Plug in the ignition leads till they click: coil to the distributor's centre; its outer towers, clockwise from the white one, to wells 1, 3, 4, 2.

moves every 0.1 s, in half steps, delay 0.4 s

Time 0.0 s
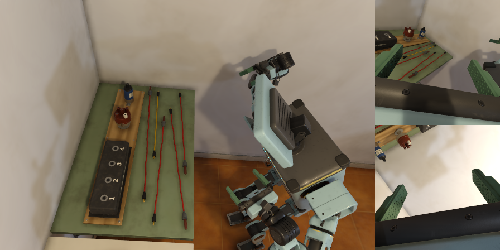C550 R586719507411530465525469408110e626771562 L564720373448506585583481552110e623778290

hold
B503501497
B512502491
B525504482
B537506473
B547507465
B554508460
B558508457
B561508454
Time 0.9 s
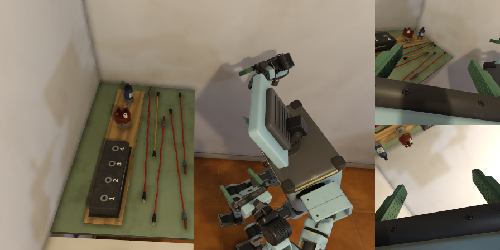C550 R583719506410530469522469408110e625771560 L556720373451506587585481549110e614778289

B562508453
B559508456
B554508460
B546507465
B537506471
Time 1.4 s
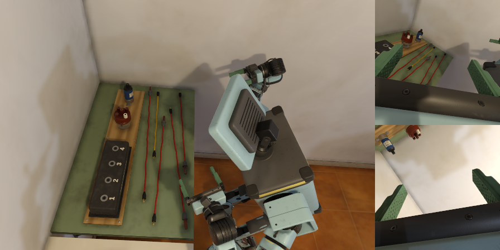C550 R568719503406530484506469405110e619771550 L519720376466506594592481535110e565778284

B527504479
B515502489
hold
hold
hold
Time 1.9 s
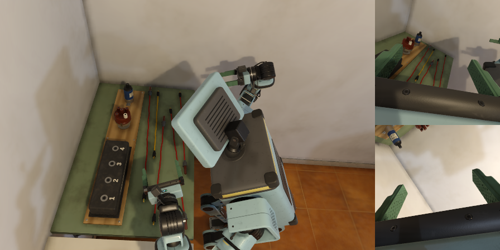C550 R554719503405530497493469405110e611771542 L488720384479506598596480522110e520778286

hold
hold
hold
hold
hold
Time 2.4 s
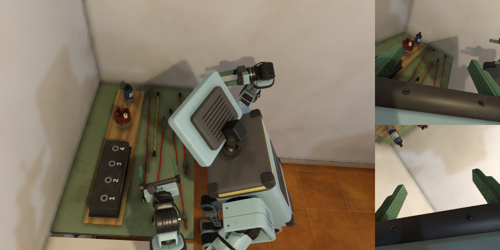C550 R554719503405530498493469405110e610771541 L487720385480506598596481521110e514778287

R500494500e497494502 L500492500e502492499
R502482499e494480506 L502480499e503478498
R503470501e492468507 L503468501e505464497
R503458501501500502500e495456508 L503456501501500502500e505454497
R502446499e495444510 L503444501e502446499
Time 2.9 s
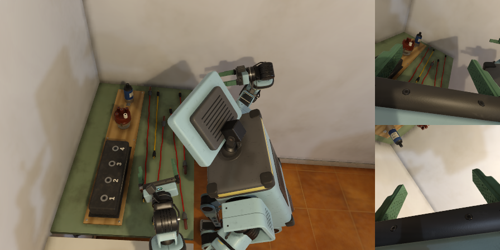C550 R554719503405530498492469405110e610771541 L487720385480506598596481521110e514778287

R502452499e497450507 L502450499e503450501
R502460499e502460503 L502458499498500501500e507456500
R502460499498500501500e505462501 L500460500e511456498
R503458501e507462500 L503458501e513454499
R501456502501500502500e509458499 L503456501e513452499
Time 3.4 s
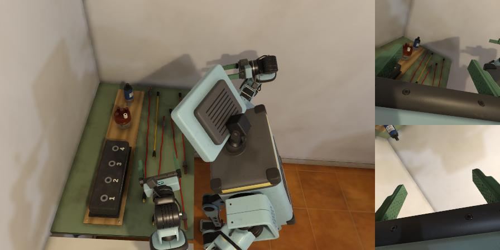C550 R554708503404529498493469405110e608760543 L487708385480505598596482520110e514768287

R502458499e512458500 L502456499501500502500e514452501
R502458499e513458499 L500458500e516454500
R509454499499500503500e516460500 L500458500e517454501
R523448500501500509500e515466498 L500460500e520454502
R539444500499500514500e515472498 L500462500e522454501
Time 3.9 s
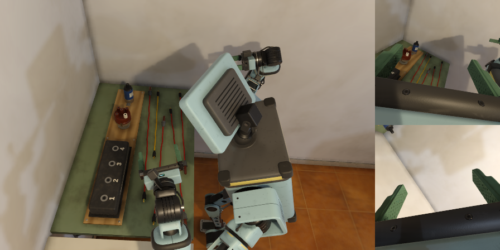C550 R555696503404528498493469405110e610749543 L488696385480506598596483521110e517754287

R544450499500500516500e517480497 L498472501499500498500e524460502
R532464499500500512500e517490494 L493486500500500496500e530470503
R514484501 L491500501e522486501
R502498499 L491508501
hold
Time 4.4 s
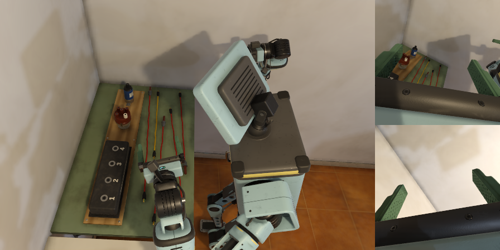C550 R561682503402520498496468405110e614738543 L488684385480505598596483520110e522742287

hold
hold
R506490517496506500460e518498491
R509480541490516499460e539492483
R514466573483528499460e538476486
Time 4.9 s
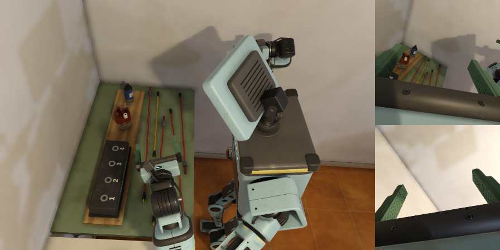C550 R564679503402517498497468405110e616737542 L486685385480506598596481520110e526739287

R519454601475538497460e534462494
R518450618465544496460
R510454620462544495464
R484462608466538495500e540442485 L500500500499500498500
R454464593471532494500e528434492
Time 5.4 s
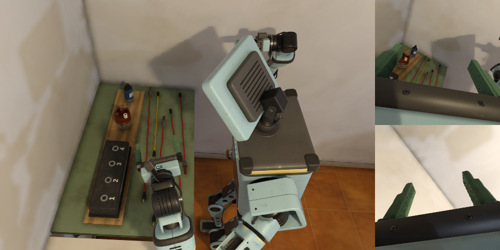C550 R566673515402519511482459411073e622735540 L486684385480506598596481520110e526738287

R423472577477524493500
R398482567481518493500
R384496559485516490500
R383508554487516489500
R386520550488518488500
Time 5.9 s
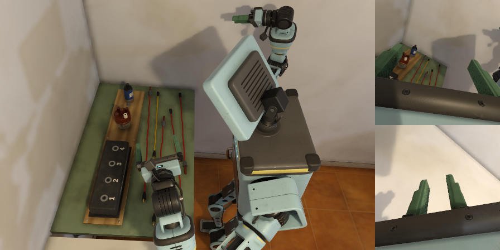C550 R561662543412533535452437439029e631719539 L487684385480506598596481520110e526738287

R386530548488518488500
R386544543490518487500 L500500500
R390554538492518486500
R402558531494516487500e396518521
R412558525496514489500e378546518
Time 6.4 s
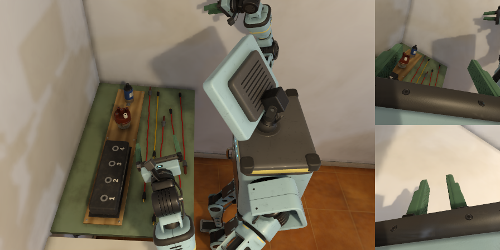C550 R530663558423548542437436456029e616703546 L487684385480506598596481521110e526738287

R416568523497514488500e374558508
R413580522498518485500e391554498
R414590520500518484500e410544491
R419594514501518483500e427538488
R425604511503516482500e438534486
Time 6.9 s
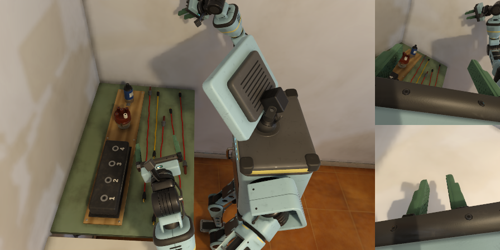C550 R502679568436560549424442471029e588704551 L486684385480506598596481521110e526738287

R432604508507516484500e448536484
R440612506509514483500
R447616502509512483500
R453616500510512485500
R460620496511512484500
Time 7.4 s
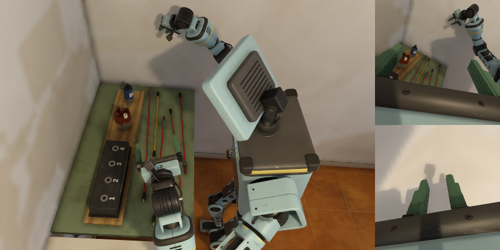C550 R480705572455568558412455485029e564716549 L486684385480506598596481521110e526738287

R470620493513510483500
R477620488513508483500
R486620485512506486500
R491624482512504486500
R499624479512504486500
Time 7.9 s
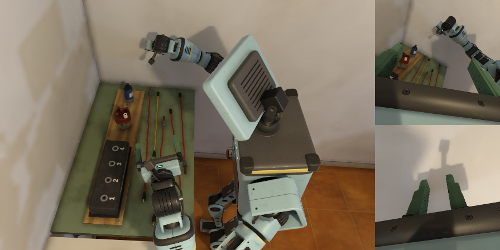C550 R467738572474568569405471492029e553728544 L486684385480506598596481521110e526738287

R506624475512502486500
R518618475512502486500
R530616480508506486500
R538606489503508486500
R542592503500510488500
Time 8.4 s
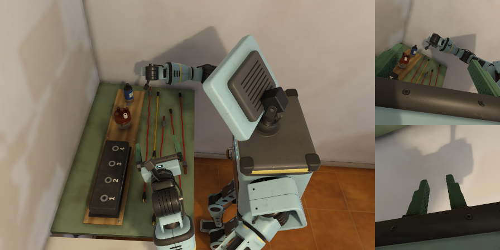C550 R465772567488562578401486495029e548741537 L486684385480506598596481521110e526738287

R533568513500508493500
R518544510
R507522508
hold
hold
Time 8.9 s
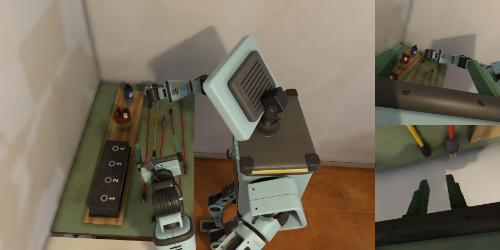C550 R474801565501558581400499502029e548752531 L486684385480506598596481521110e526738287

hold
R501510506497500499500
R502522511
R505532516499500498500
R504536519
R503536517
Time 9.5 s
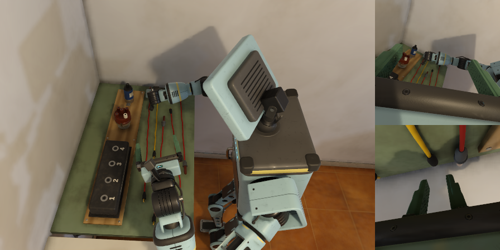C550 R475805567501558581400499502029e549754530 L486684385480506598596481521110e526738287

R501530513
R500522512
R500516507
hold
R501504502
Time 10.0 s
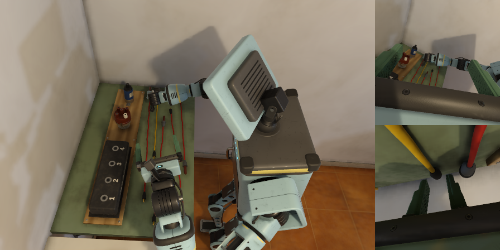C550 R476814571502559580400500502029e548757528 L486684385480506598596481521110e526738287

hold
R501504502499500498471
hold
hold
hold
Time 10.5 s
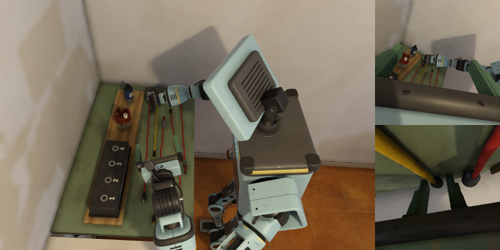C550 R476817572502559581400500502029e547758527 L487684384480506598596481521110e526738287

hold
hold
R501486497499500505500
R496466493498500513500
R485446483497502530500
R481438472496502544500
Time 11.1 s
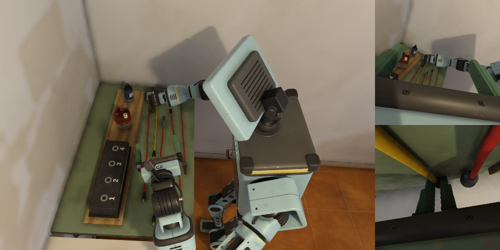C550 R476817572502559580400500502010e547758527 L486684384480506598596481521110e526738287

R478440460493500554500
R475446452489498558500e542480531
R474450450481500561500
R473450448475500559500
R472450447470500555500
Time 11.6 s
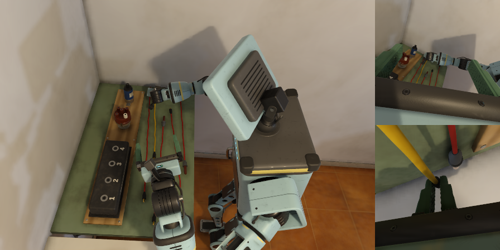C550 R473807569489560579402479503010e553754533 L486684385480506598596481520110e526738287

R472450447463500551500
R474452446458500546500
R476452445453500542500
R472456442449502536500
R468462440445504529500
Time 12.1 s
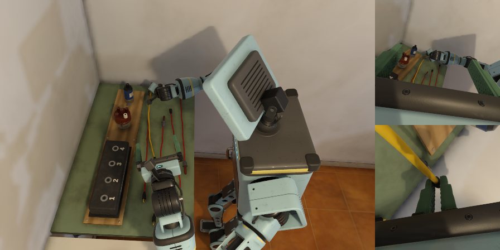C550 R466792554456560567428432513010e564750540 L486684385480506598596481520110e526738287

R462472434441504522500
R458478430439504516500
R455480429437506508500
R458482430437510501500
R458482427439512492500
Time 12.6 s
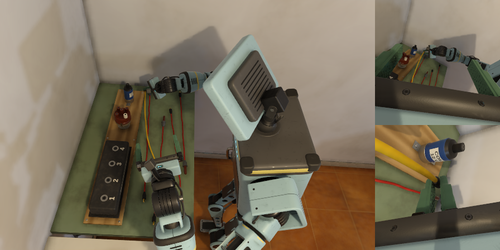C550 R459779538434564539457425550010e568749542 L487684385480506598596481520110e526738287

R458480427442512486500
R454482432449512482500
R451488443461510482500
R449498458476508487500
R450504472487504494500
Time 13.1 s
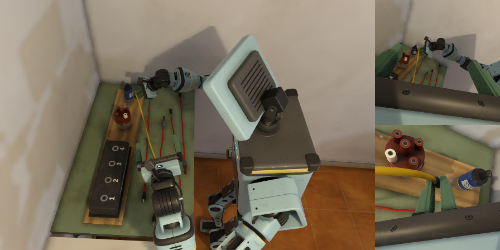C550 R448773519433574504466465587010e556755534 L486684385480506598596481521110e526738287

R460506484493502497500
R474502492
R488502496
hold
hold
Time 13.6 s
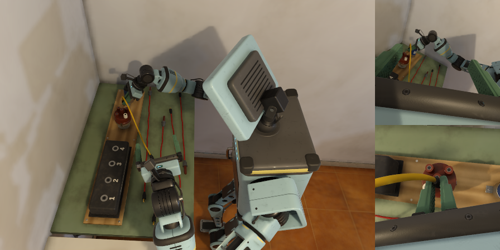C550 R434771505444581483471500596011e536755521 L486684385480506598596481521110e526738287

hold
hold
hold
hold
hold
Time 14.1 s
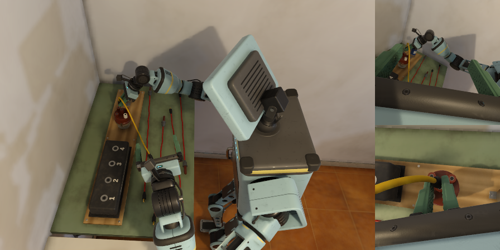C550 R431771503444581483471501596015e533754518 L486684385480506598596481521110e526738287

hold
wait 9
R506508499499500503500
R511516498
R509518499
R503512501
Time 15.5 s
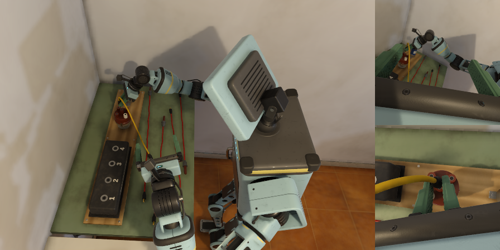C550 R431772503444581483472501596016e533754519 L486684385480506598596481521110e526738287

R500512500
R500512500
R500508500
hold
R500504500500500500500
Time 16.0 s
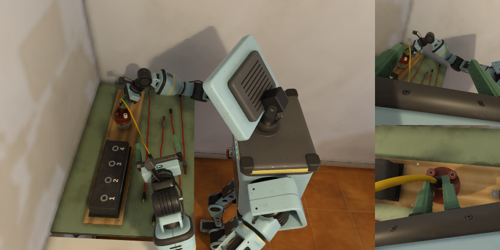C550 R432775503443580483472500596016e536756519 L486684385480506598596481521110e526738287

hold
hold
hold
hold
R502512499
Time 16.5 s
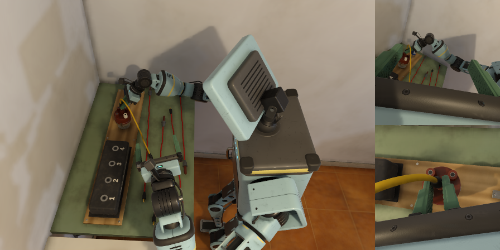C550 R432776503442580483472500596016e536757519 L486684385480506598596481521110e526738287

R503524501
R503530501
R502532499
R500532500
hold
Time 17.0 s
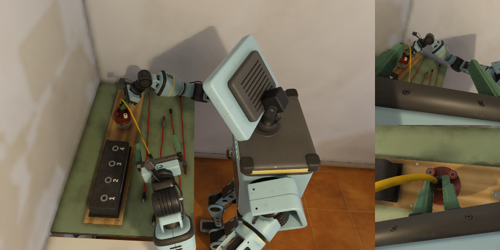C550 R432777503442579483472500596016e537757519 L487684385480506598596481521110e526738287

hold
hold
hold
R502512499501500497500
R502504499502500499510
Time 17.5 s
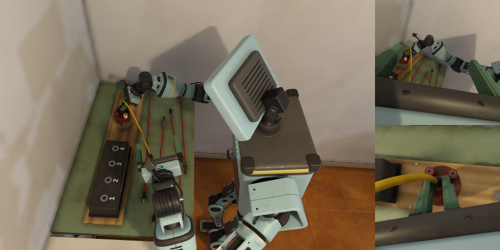C550 R432779503441578482472500596016e538758519 L487684384480506598596481521110e526738287

R502502499500500500500
R500498500
hold
R501498502
R509498504
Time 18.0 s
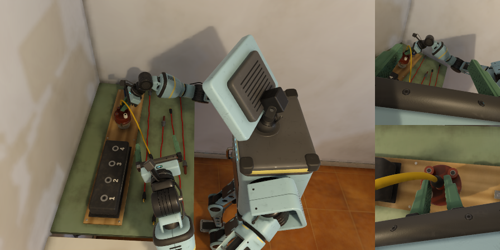C550 R432780503441579483472500596026e538759519 L486684385480506598596480521110e526738287

R525494506
R547490504499498503500
R564492494494494506500
R572502464486486511500
R572512430478478518500
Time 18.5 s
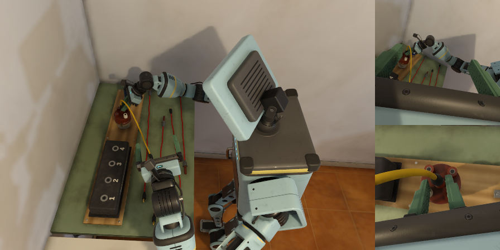C550 R434779504440578483472500596026e539759520 L486684385480506598596481521110e526738287

R572522407474472518500
R575530396472468515503
R575540396473466505500
R573552400476464498500
R570562404481464493500
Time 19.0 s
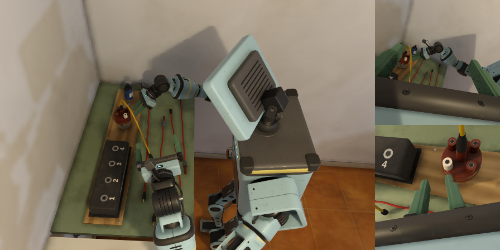C550 R452779494436569466460507591026e556765527 L487684385480506598596481520110e526738287

R569566409487466487500
R552562427493474485500
R536558443496480489500
R517542466498488492500
R505528485
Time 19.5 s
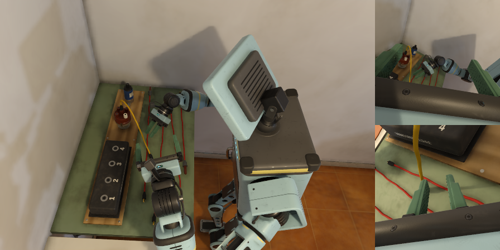C550 R473792467452558434434525571029e572774524 L486684385480506598596481520110e526738287

R500512496
R499504498
hold
hold
R492506495497498490500
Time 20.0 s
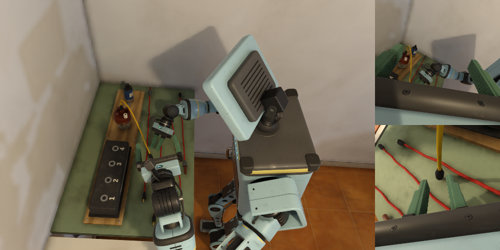C550 R479804456465559427428532561029e572778519 L486684385480506598596481521110e526738287

R487512487492496484500
R485520479491496482500
R484526474495496484500
R487524475498498492500
R493522476
R495520480
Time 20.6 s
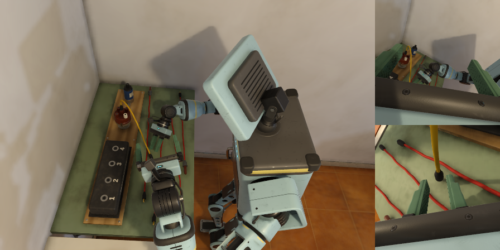C550 R478805455470559425429539559029e568778517 L487684385480506598596481521110e526738287

R496514486500500500500
hold
hold
R498500501500500500471
hold
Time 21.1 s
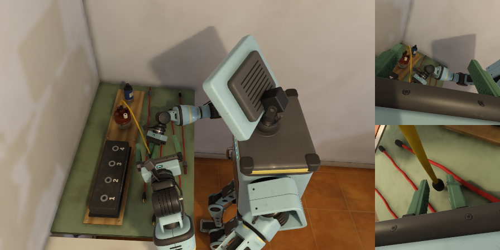C550 R475811448475559423431545557029e562780511 L487684385480506598596481521110e526738287

R500502500
hold
hold
hold
hold
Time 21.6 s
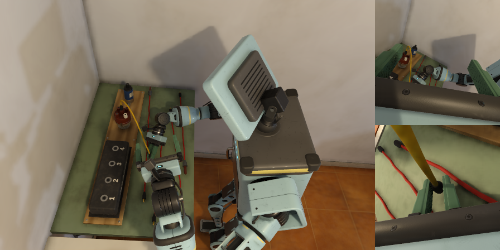C550 R474812447475559423431545557015e562781510 L487684385480506598596481521110e526738287

hold
R501488502500500500500
R497466511499504503500
R487442536500510507500
R482434560500516512500
R476434584499520514500
